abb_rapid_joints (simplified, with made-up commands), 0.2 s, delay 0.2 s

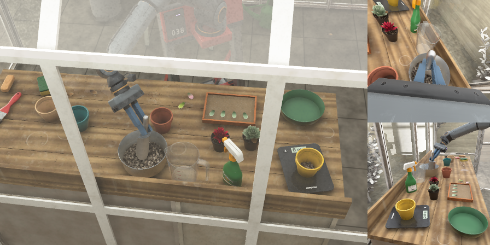R joints 57 39 72 52 66 69, 637 -526 160, 71 23 -66, 46 -87 18, 17. Torso joints 567. Camera 1729 -769 1522, -60 22 -77, 38 92 -4
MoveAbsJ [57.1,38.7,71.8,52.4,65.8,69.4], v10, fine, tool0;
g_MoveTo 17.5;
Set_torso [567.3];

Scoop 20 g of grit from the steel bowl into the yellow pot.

MoveAbsJ [57.5,38.5,71.7,51.5,65.6,69.8], v20, fine, tool0;
g_MoveTo 0.0;
